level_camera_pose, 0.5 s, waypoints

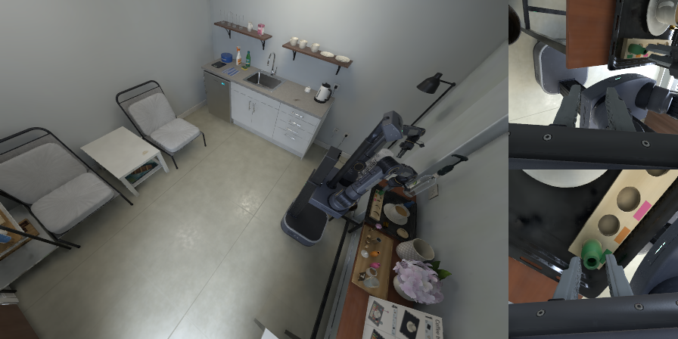R 1160 1072 692, 0 100 0, -99 0 -12, 29. L 1311 952 950, -32 82 -48, -44 -57 -69, 31. Base. Camera 2167, 7 79 61, 100 -9 0
R790768423500600500401500488029 L828738488468582452456443431031 B500500500

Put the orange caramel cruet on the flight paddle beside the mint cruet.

R766751382500600500402500481029 L828738487
